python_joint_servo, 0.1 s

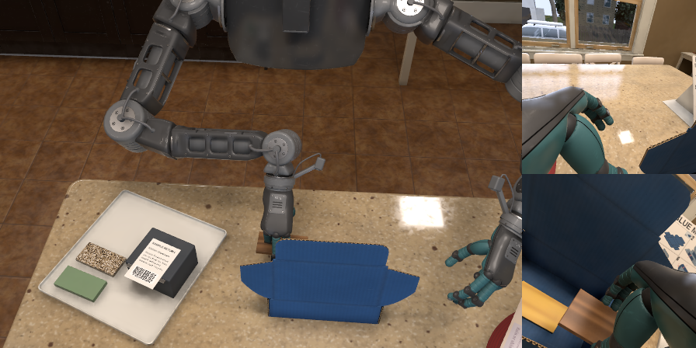R joints 58 24 -78 111 24 -93 81, 491 -4 127, 1 0 -100, 100 -6 1, 50, tips 15 7 124, 24 72 125, 7 73 125, -10 42 56. L joints 44 66 -45 90 100 -45 19, 609 328 212, 0 -64 -77, -100 1 0, 63, tips 15 -8 124, 24 -85 125, 7 -86 125, -10 -40 66. Torso joints 485. Base. Camera 1222 31 1150, -67 -7 -74, -8 100 -2
right.servo_j([1.008, 0.427, -1.356, 1.938, 0.424, -1.624, 1.414])
right.gripper.move(0.050)
right.move_thumb(0.015, 0.007, 0.124)
right.move_index(0.024, 0.072, 0.125)
right.move_middle(0.007, 0.073, 0.125)
right.move_ring(-0.010, 0.042, 0.056)
left.servo_j([0.767, 1.159, -0.784, 1.574, 1.751, -0.788, 0.332])
left.gripper.move(0.063)
left.move_thumb(0.015, -0.008, 0.124)
left.move_index(0.024, -0.085, 0.125)
left.move_middle(0.007, -0.086, 0.125)
left.move_ring(-0.010, -0.040, 0.066)
torso.move(0.485)
base.move(0.000, 0.000, 0.000)

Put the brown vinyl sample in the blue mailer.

right.servo_j([1.015, 0.293, -1.377, 1.803, 0.402, -1.597, 1.397])
right.gripper.move(0.036)
right.move_thumb(0.016, 0.024, 0.123)
right.move_index(0.023, 0.065, 0.124)
right.move_middle(0.006, 0.066, 0.123)
left.servo_j([0.767, 1.159, -0.783, 1.573, 1.752, -0.788, 0.331])
left.move_index(0.024, -0.086, 0.125)
left.move_ring(-0.010, -0.040, 0.067)
